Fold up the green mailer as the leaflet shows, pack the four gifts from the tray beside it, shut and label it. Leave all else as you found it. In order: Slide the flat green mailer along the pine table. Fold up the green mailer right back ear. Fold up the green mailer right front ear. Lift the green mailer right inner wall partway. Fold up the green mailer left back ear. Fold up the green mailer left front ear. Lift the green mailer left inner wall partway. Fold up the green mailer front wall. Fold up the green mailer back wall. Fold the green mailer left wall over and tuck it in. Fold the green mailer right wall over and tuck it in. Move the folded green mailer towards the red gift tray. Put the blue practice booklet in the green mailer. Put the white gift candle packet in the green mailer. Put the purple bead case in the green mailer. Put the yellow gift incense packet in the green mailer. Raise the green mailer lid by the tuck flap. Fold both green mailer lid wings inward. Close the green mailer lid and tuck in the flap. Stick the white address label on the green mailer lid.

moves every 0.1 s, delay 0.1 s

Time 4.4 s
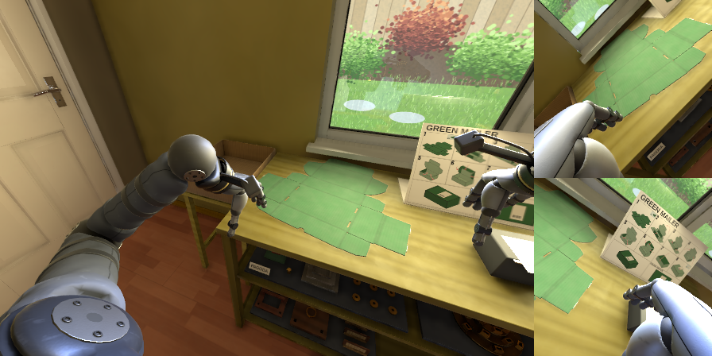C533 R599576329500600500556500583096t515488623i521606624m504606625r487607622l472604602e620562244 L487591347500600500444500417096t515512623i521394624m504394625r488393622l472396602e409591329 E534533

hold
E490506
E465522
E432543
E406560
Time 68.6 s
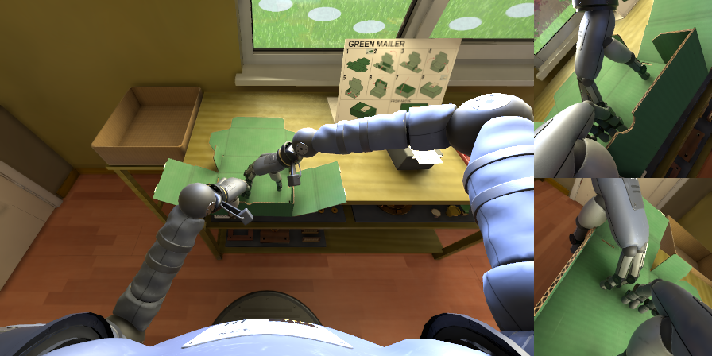C554 R497647350500600501402500517086t517498626i521599626m505598624r487600622l473597606e583562319 L478647333502600504458505409060t515493624i522419626m505417625r488414622l472412609e424635253 E500554

R504512524t498492498i500503499 L499520527i500492500m499496501
R503511521t497493498i500502499m498504501 L498520524m499496501
R502509515m498504501 L498520518t500493500i499495499
R501505509t498496499i500501500m498505502 Lm499496501
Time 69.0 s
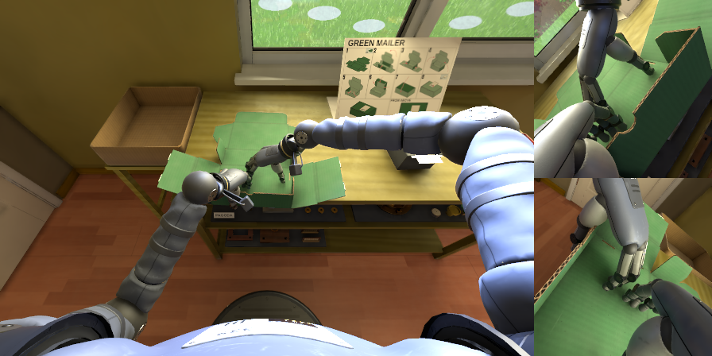C554 R498647357499600501402499517096t515491624i521602625m504601624r487602622l472602604e582566318 L478647340501600504458504409064t516492624i522411626m504415625r488414622l472412609e425634258 E500554

R500498505 Lt500494500i499500500m499500501r500504500l500504500
R500490503t500501500e499484502 L498519505t500491500i500504500m500502500
R500487503t501503501m500499500e501484501
R499493503m501497499 Lt500492500
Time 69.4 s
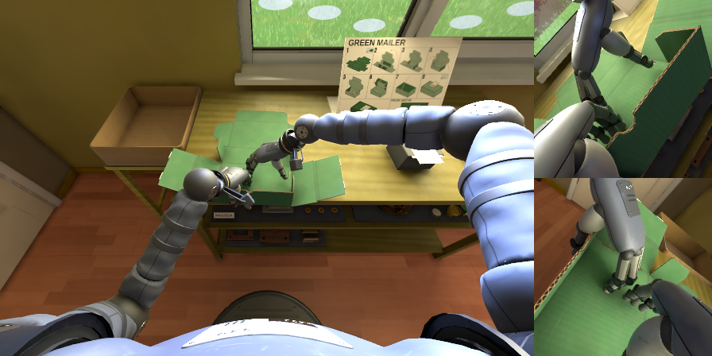C554 R498643357501600500402501517096t514489623i521603625m503605626r487602622l472602604e583562318 L478647340501600504458504409064t516492624i521411625m505415624r488418622l472416609e425634258 E500554

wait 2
Lt499494501
Li500503501
Lt499495500
R500504505 Lt500493500
Lt500492500i500504500
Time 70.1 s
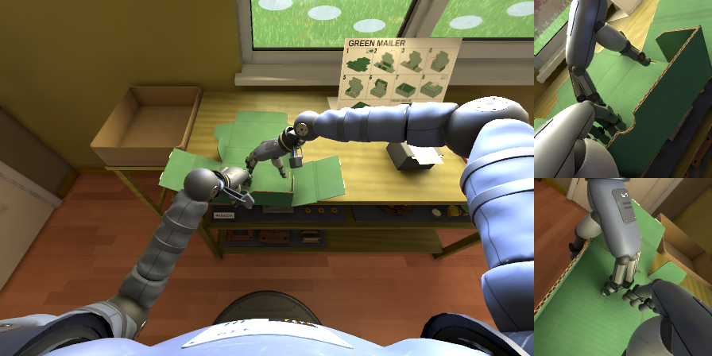C554 R498642357501600500402501517096t515491624i521603625m504602625r487602622l472602604e582562318 L478648340501600504458504409064t516492624i521411626m505415624r488418622l472416609e425634258 E500554

R500504504
hold
hold
R500501504t500501500i500499500m500499500l500502499
R500493503t500510500i500489500m500491500r500492500l500496502
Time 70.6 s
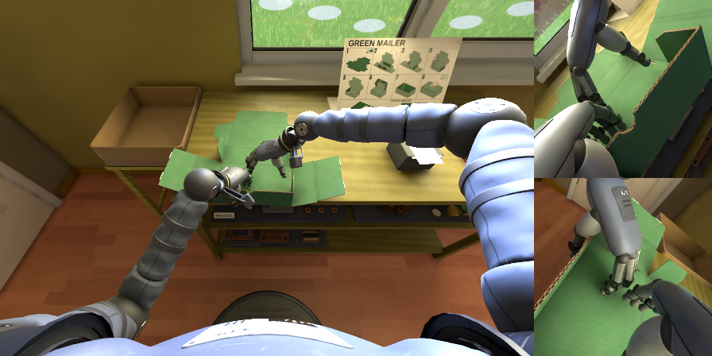C554 R498643357501600500402501517096t515491624i521603625m504602625r487602622l472602604e582562318 L478648340501600504458504409064t516492624i521411625m505415624r488418622l472416609e425634258 E500554

R500484503t500512500i500487500m500488500r500489500l500493503
R500474504t500512500i500488500m500488500r500489500l500492504 Lt499493500
R502467505t500511500i500488500m500488500r500489500l500495503e505478498 Lt499494500i500503500e501501502
R507468509t500513500i500487500m500488500r500489500l500490503e506481498 Lt499495500i500502500
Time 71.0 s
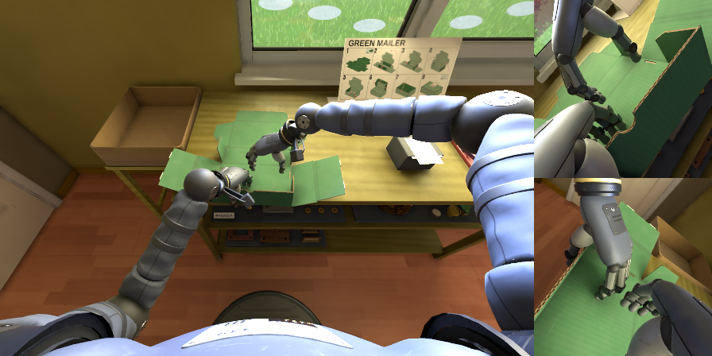C554 R498633358501600500402501518070t515504624i521589625m504590625r488591622l472596607e585555317 L478648340501600504458504409064t516492624i521411625m505415624r488418622l472416609e425634258 E500554

R512473515498499500500t500513500i500488500m500488500r500489500e507490497 Lm499501501
R519482524497498501500t500511500i500488500m500488500r500488500l500487501 Lt499496500
R526490530496498501500t500509500i500495500m500490500r500488500l500487500 Li500501500m499500501
R530496533495498501500t500507500i500495500m500495500r500494500l500489500 Lt499497500
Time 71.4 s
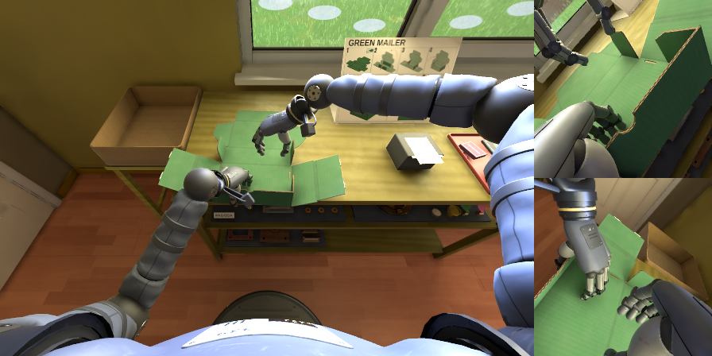C554 R505621364500600498401501516040t515519625i521573625m504574625r488576622l472582609e588554316 L478647340501600504458504409064t516493624i521411625m505416624r488418622l472416609e425634258 E500554

R529498533496498501500t500502500i500497500m500497500r500495499l500495500
R525500529497498500500t500499500i500499500m500499500l500496500
R520504524497499500500t500506498i500496499m500497499 Lt499497500
R513512516t500502500i500499500m500499500e492507504
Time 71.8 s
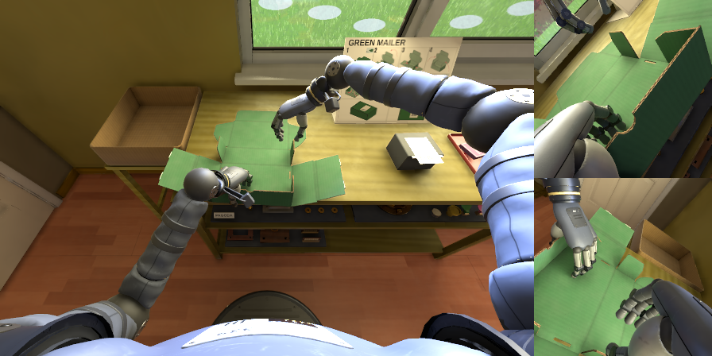C554 R517619376499600493401500513033t515522625i521570625m504570625r488570621l472573609e585559317 L478647340501600504458504409065t516493624i521411625m504416624r488418622l472416609e425634258 E500554

R507520509t500506499i500496500m500499500e495506502
R502521505t501510498i500494499m500497500 Li500500501
R500519503t500499500i500501500m500501500 Lt499497501
R500512503m500501500
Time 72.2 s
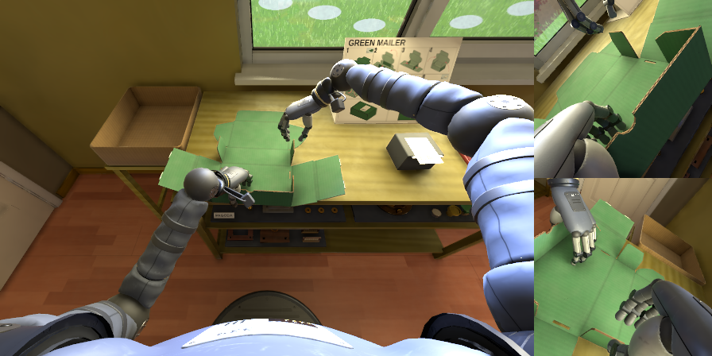C554 R520626378499600492401500513020t516531623i521564625m504567625r488570621l472572609e583562317 L478647340501600504458504409065t516494624i521412625m504416624r488418622l472416609e425634258 E500554

R500505503
Lt499494500i500501500m500500501
L497519502t500490500i500503500m500501501
R500504504t500503500i500496500m500496500r500497500l500496500
